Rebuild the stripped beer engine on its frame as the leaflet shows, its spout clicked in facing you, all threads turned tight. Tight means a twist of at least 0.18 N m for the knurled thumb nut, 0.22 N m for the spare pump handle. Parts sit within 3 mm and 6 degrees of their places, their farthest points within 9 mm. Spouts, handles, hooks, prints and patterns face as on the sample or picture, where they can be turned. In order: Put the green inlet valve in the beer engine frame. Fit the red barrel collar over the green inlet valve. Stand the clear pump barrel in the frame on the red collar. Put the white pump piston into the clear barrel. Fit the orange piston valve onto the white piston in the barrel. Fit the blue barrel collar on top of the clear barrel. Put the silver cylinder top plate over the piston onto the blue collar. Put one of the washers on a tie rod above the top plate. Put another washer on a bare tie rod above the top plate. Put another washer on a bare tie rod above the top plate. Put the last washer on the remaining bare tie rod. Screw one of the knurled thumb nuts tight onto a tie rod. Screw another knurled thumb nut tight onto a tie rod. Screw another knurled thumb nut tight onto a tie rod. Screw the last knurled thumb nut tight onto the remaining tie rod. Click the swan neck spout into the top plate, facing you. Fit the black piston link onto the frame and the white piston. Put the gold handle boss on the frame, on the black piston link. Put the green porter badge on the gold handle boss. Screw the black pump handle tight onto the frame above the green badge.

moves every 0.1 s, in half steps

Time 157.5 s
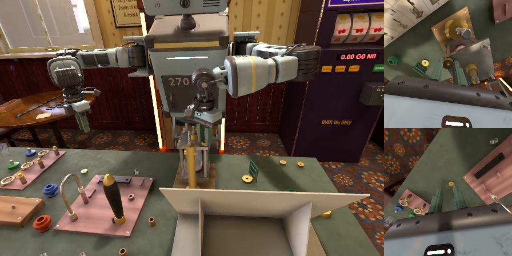C528 R385600440501600501578500438026e351540510 L509598403502600500430502571023e584536415

L501498503500580500500
L501498503500538500500
L502498501500510500500
hold
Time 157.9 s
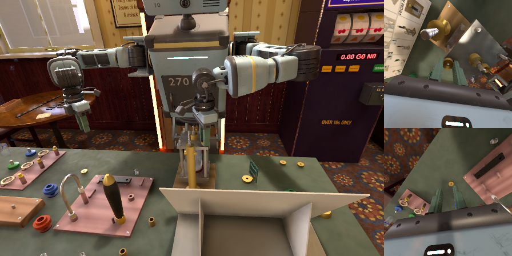C528 R385600440501600501578500438026e351540509 L509598403502600500469501595023e584536415

hold
L502498501500498500511
hold
hold
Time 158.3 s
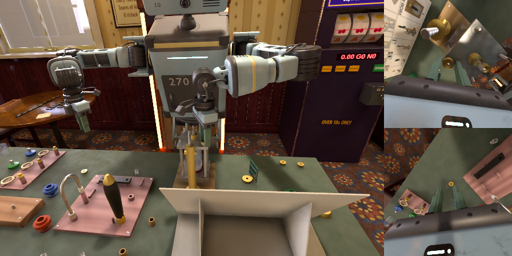C528 R385600440501600501578500438026e351540509 L509598403502600500469501595034e584536415

hold
L500500500500476500500
L500500500500434500500
L500500500500404500500e500496500
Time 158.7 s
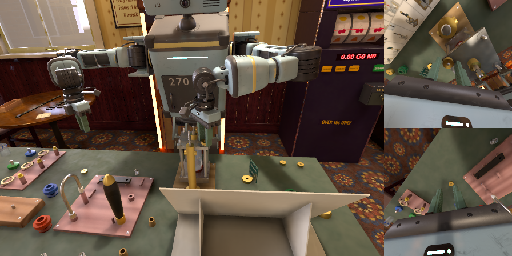C528 R385600440501600501578500438026e351540509 L509598403502600500440501580034e584536415

L500500500500394500500
L500500500500394500500
L500500500500394500500e500496500
L500500500500394500500
